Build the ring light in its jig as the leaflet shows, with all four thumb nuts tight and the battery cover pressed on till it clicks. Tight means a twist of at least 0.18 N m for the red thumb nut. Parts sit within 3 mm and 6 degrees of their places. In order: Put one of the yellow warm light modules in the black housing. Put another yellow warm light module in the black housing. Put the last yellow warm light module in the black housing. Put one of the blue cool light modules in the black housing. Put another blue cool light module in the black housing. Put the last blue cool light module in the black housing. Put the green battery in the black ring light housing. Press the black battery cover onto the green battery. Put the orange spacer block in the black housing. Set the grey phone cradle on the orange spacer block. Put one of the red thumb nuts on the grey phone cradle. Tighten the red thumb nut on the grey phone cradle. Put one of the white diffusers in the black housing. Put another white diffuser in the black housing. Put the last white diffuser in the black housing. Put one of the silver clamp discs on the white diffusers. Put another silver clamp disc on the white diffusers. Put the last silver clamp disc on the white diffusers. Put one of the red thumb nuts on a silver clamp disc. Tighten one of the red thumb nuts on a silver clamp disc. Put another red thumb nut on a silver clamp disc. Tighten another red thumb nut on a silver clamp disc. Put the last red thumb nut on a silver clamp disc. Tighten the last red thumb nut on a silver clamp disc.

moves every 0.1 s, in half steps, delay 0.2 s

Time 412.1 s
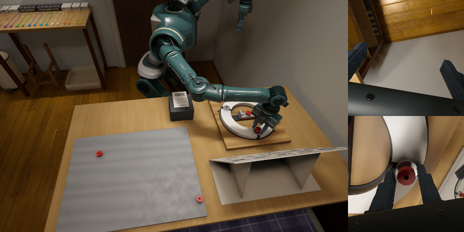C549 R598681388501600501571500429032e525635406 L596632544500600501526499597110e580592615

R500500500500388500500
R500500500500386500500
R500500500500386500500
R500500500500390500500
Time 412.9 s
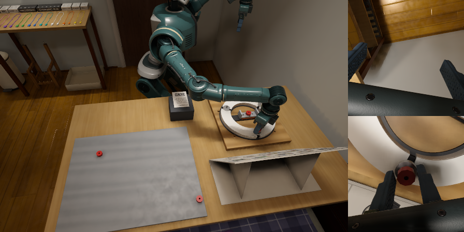C549 R598681388501600501565498576032e524634405 L596632544500600501526499597110e580592615

hold
R500500500500500500468
hold
hold
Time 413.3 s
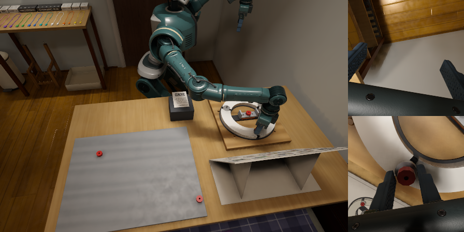C549 R598681388502600501552498586032e524634405 L596632544500600501526499597110e580592615

hold
R500500500500506500500
R500500500500526500500
R500500500500550500500
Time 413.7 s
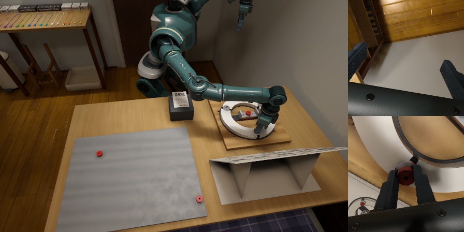C549 R598681388502600501552498586023e524634405 L596632544500600501526499597110e580592615

R500500500500578500500
R500500500500602500500
R500500500500610500500
R500500500500612500500
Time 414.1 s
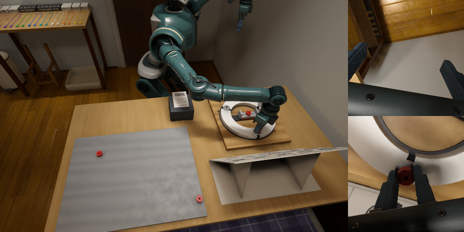C549 R598681388502600501580498561023e525634405 L596632544500600501526499597110e580592615

R500500500500614500500
R498500499500616500500
R498500499500614500500
R498500499500612500500
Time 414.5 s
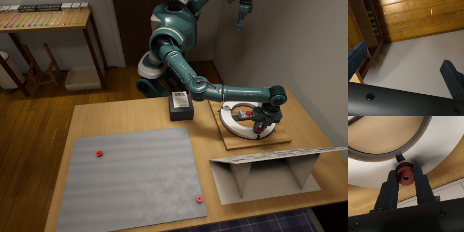C549 R598681388501600501598499480023e525635406 L596632544500600501526499597110e580592615

R498500499500612500500
R498500499500614500500
R500500500500616500500
R500500500500614500500
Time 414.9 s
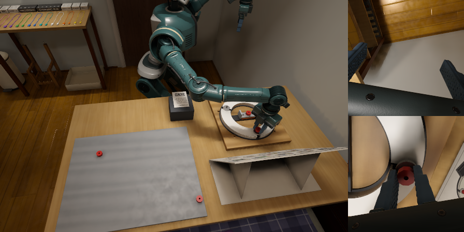C549 R598681388501600501548500412023e525636406 L596632544500600501526499597110e580592615

R500500500500614500500
R499500502500614500500
R499500502500612500500
R499500502500614500500
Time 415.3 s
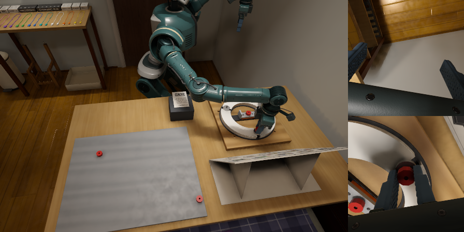C549 R598681388501600501463501407023e526637406 L596632544500600501526499597110e580592615

R499500502500614500500
R499500502500612500500
R499500502500612500500
R501500503500614500500
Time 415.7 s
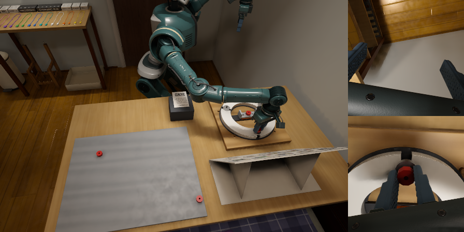C549 R598681388501600501405501468023e526638406 L596632544500600501526499597110e580592615

R501500503500614500500
R502500501500614500500
R502500501500612500500
R502500501500610500500
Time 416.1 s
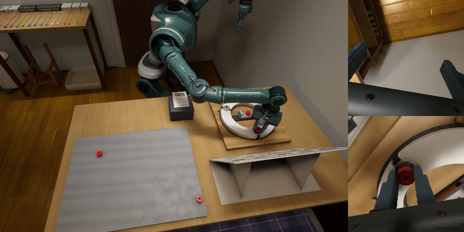C549 R598682388501600501415500552023e526639407 L596632544500600501526499597110e580592615

R502500501500590500500
R502500501500564500500
R502500501500534500500
hold
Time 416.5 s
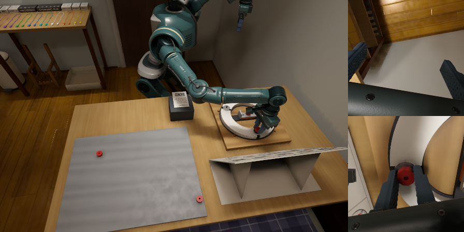C549 R598682388501600501477499597023e526640407 L595632544500600501526499597110e580592615

hold
R502500501500476500510
R502500501500448500509
R502500501499418502500
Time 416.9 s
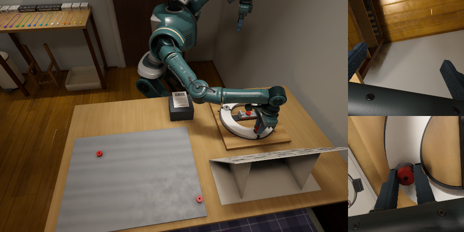C549 R598682388501600501492499600023e526640407 L596632544500600501526499597110e580592615

R498500499499396502500
R498498499500388500500
R501498498501388498500
R500500500500386500500
